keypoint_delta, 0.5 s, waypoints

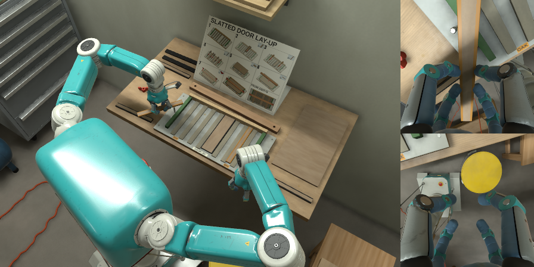R 122 1071 474, 1 100 -1, -3 -1 -100, 45, tips 0 -29 123, 29 0 123, 0 29 123, -29 0 123. L -197 1107 856, 0 100 0, 90 0 -43, 28, tips 0 21 121, 20 0 121, 0 -21 121, -20 0 121. Base. Camera 2005, -2 84 55, 100 3 0

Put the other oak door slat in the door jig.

R500500500501501504500501495t500500500i500500500m500500500r500500500 L597517488490499524512500472t500489495i483500492m500518491r518500491 B500500500
